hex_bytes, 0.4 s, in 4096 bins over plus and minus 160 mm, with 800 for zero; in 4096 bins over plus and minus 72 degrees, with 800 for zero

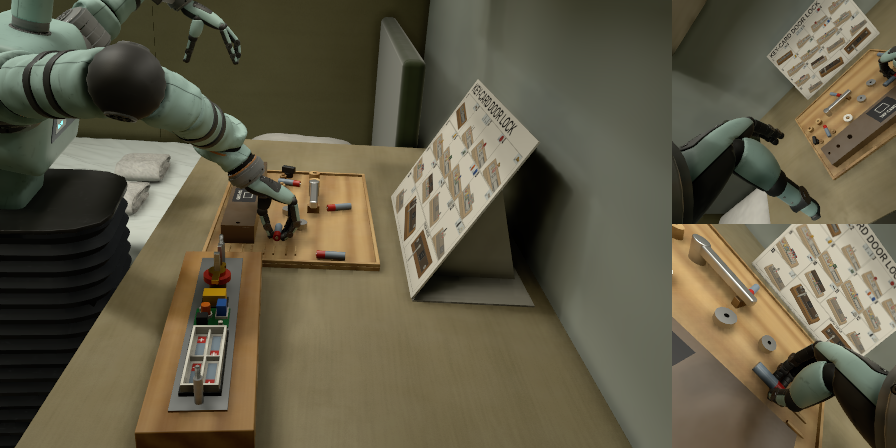R -80 486 1019, 0 100 0, 100 0 3, 9, tips 13 29 104, 20 50 106, 5 50 105. L -247 243 1330, 0 100 0, -99 0 -12, 81, tips 13 10 103, 18 -89 104, 3 -90 105. Base. Camera 1327, 2 41 91, 100 -5 0

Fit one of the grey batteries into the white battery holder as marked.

8028017D0800800800FFF800800800800800800800800800800800800800800800000800800800800800800800800800800800800
